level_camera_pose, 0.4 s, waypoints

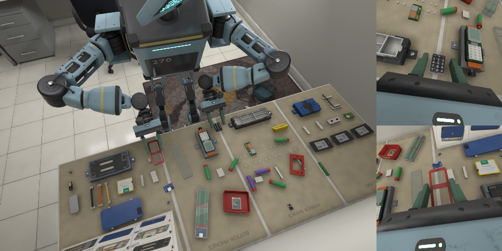R -162 778 360, 27 58 -77, -94 -1 -34, 46. L 118 844 523, 25 60 -76, -95 0 -31, 50. Camera 869, -3 85 52, 100 3 0
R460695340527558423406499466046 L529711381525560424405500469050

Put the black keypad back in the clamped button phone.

R460695340527558423406499466037 L529712381
